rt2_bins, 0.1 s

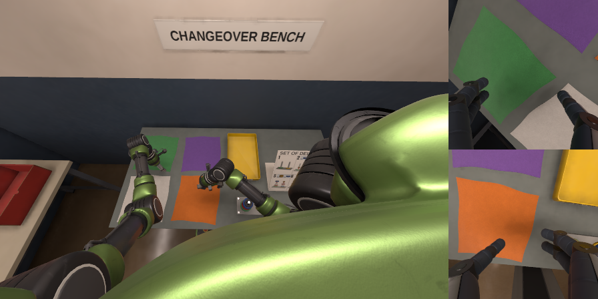R 303 -35 162, 1 -3 -100, -17 -99 2, 58, tips 0 -38 145, 12 37 146, -12 37 147. L 590 212 95, 31 0 -95, -94 -18 -30, 112, tips 0 65 146, 12 -64 147, -12 -64 147. Base. Head -22 62. Camera 92 -24 957, 43 -18 -88, -37 -93 0

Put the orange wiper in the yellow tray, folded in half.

0 134 128 127 129 128 126 140 128 128 128 128 128 128 128 128 128 116 127 128 123 127 139 43 128 126 128 128 130 128 128 130 128 128 128 128 128 128
